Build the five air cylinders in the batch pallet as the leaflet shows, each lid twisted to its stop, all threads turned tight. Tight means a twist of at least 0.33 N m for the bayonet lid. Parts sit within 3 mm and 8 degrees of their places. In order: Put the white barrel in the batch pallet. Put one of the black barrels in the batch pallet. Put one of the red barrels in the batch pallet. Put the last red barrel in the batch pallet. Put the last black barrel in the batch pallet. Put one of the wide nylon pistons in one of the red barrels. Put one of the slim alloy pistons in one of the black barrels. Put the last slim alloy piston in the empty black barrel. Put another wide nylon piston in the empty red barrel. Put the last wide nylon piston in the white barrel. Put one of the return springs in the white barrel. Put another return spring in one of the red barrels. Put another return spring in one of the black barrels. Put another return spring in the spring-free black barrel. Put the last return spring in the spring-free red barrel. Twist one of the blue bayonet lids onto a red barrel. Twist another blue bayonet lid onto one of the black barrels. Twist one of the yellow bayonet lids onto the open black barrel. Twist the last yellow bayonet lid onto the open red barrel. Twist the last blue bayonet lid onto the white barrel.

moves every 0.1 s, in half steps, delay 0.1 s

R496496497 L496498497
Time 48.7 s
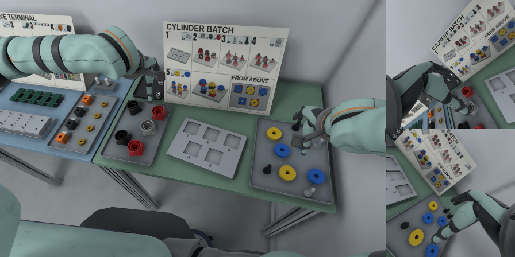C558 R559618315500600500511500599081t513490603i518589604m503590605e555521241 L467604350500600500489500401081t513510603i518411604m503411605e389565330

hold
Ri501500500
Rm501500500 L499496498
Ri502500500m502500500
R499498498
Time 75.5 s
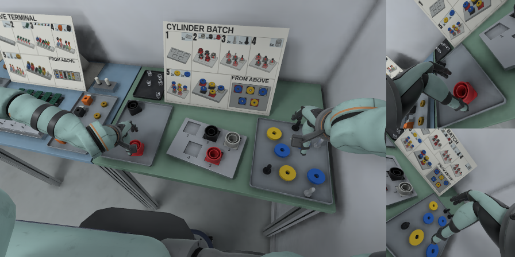C558 R558618315500600500511500599081t513490603i520589604m505590605e555521241 L438652335500600500497500400077t513505605i518416605m504416605e368583327

L495512498
L499506498
hold
L499498498
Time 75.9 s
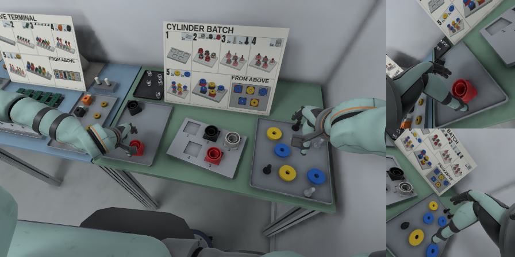C558 R559618315500600500511500599081t513490603i520589604m505590605e555521241 L437654335500600500498500400077t513505605i518416605m504416605e368584326

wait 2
L497508499t500494500i500506500m500505500
L498520501t500489500i500511500m500511500
L498526501t500489500i500512500m500511500
L497526499t500490500i500511500m500512500
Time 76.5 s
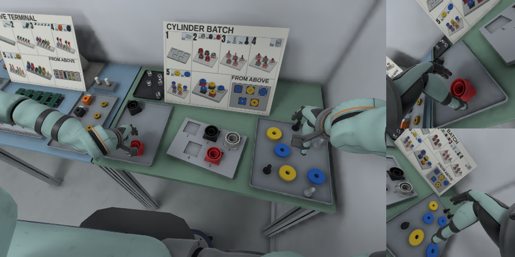C558 R559618315500600500511500599081t513490603i520589604m505590605e555521241 L437658335500600500497500400061t513498605i518424605m504423606e368587326

L499520498t500489500i500512500m500512500
L498512497t500489500i500512500m500512500
Lt500501500i500502500m500505500
Lt501486498i500508498m500502498
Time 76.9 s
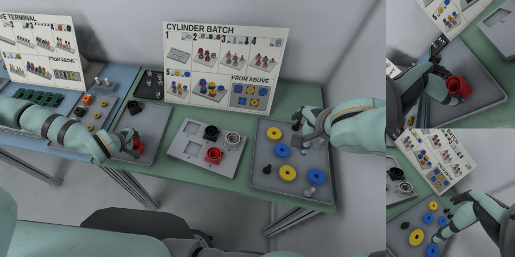C558 R559618315500600500511500599081t513490603i520589604m505590605e555521241 L437662335500600500498500400044t513491605i518434606m504435606e368590326

L499500498t502469493i499517496m500506497
Lt504459486i499524493m500510496
Lt504461487i499525493m500511497
Lt504460486i499528492m501515497
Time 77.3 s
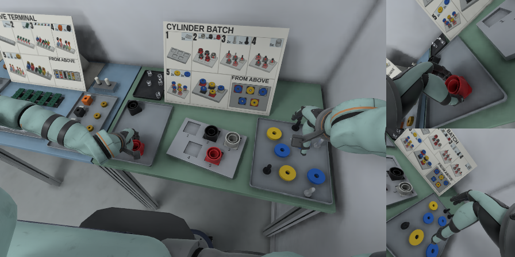C558 R559618315500600500511500599081t513490603i520589604m505590605e555521241 L437662335500600500497500400042t512489604i518434605m503435605e368590326

L503488501501502502500
L511472503501504502500
L534462511500508500500
L562462521500514500500e541474516
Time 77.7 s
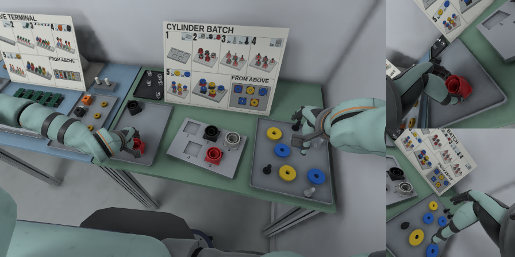C558 R558618315500600500511500599081t513490603i520589604m505590605e555521241 L439658336500600500495500400041t513488605i517434605m503435606e371587327

L582468528500520500500e557480516
L588476531502522499500e560492513
L588484531501524497500
L587490529501526497500
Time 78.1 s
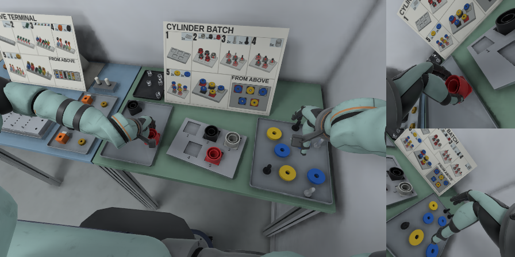C558 R559618315500600500511500599081t513490603i520589604m505590605e555521241 L455653342499600500483500402041t513488605i517434605m503435606e381584330

L587494529502524499500
L588496531502522499500
L579498527501520497500
L564500521501516497500
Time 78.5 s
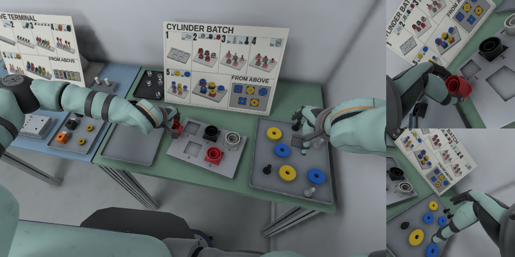C558 R559618315500600500511500599081t513490603i520589604m505590605e555521241 L477652350499600500463499407041t513488605i517434605m503435606e398587330

L546504518501510497500
L529508511
L515510506502502499500
L503512501
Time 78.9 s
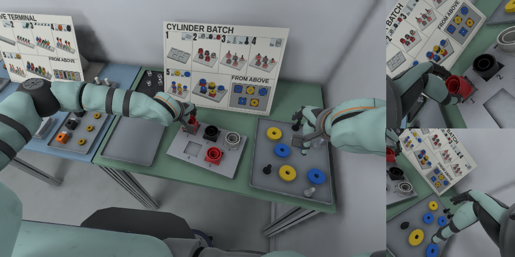C558 R559618315500600500511500599081t513490603i520589604m505590605e555521241 L487654353500600500457499410041t513488605i517434605m503435606e405590329

L499508498
hold
hold
hold
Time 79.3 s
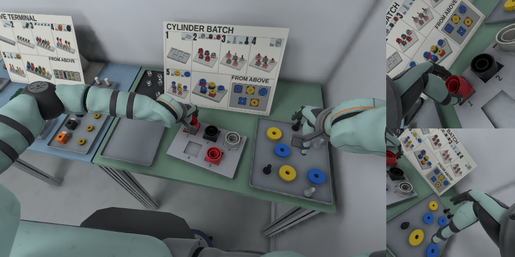C558 R559618315500600500511500599081t513490603i520589604m505590605e555521241 L488656353500600500457500410041t513488605i517434605m503435606e405591329

L496500497
L495502496
L497504495
L498504497e504500500
L497504499e504500500
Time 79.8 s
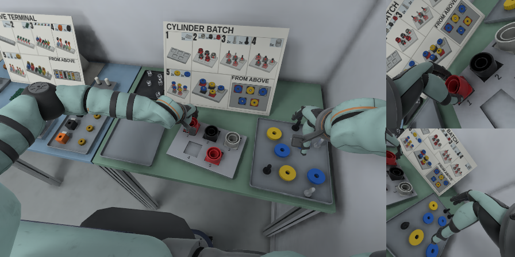C558 R559618315500600500511500599081t513490603i520589604m505590605e555521241 L487657353500600500457500410041t513488605i517434605m503435606e405591329

L497504499e502504499
L499506498e503504498
L499506498
L498506497
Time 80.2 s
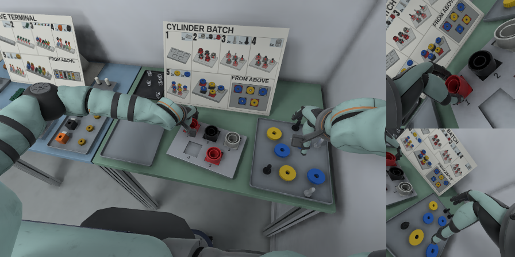C558 R559618315500600500511500599081t513490603i520589604m505590605e555521241 L487659353500600500457500410041t512488605i517434605m503435606e406592328

L498506497
L498506497
hold
hold
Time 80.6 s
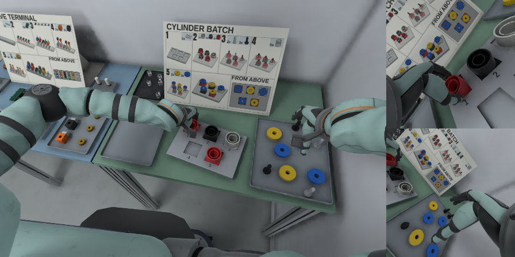C558 R559618315500600500511500599081t513490603i520589604m505590605e555521241 L487660353500600500457500410041t512488605i517434605m503435606e406592328

hold
Lt502478496i500515498m500508498
L496500497t500499500i500500501m500501500
Lt500501500i500499500m500499500
L499502498t500502500i500499500m500499500
Lt500502500i500499500m500498500
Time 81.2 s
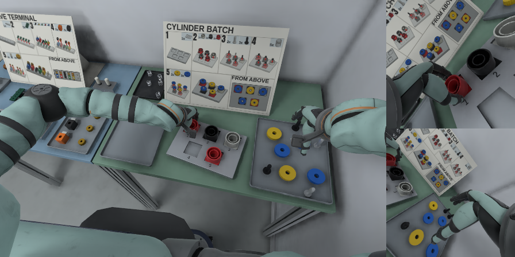C558 R559618315500600500511500599081t513490603i520589604m505590605e555521241 L487660353500600500457500410045t512490605i517432606m503433606e406593328

L496492497t500502500i500498500m500498500
L496470497t500508499i500492499m501492499
L493452499t500510499i500487499m500488499
L475448509t501513499i500487500m500485499
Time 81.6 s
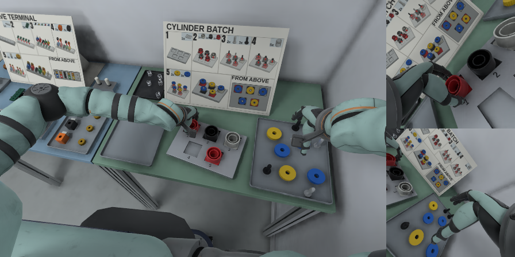C558 R559618315500600500511500599081t513490603i520589604m505590605e555521241 L487658353500600500457500410051t512493605i517429606m503430606e405591329

L453452522499502498500t501508500m500490500
L427464534m500495500
L409476541500502500500
L402484545500504500500i500501500e417480498
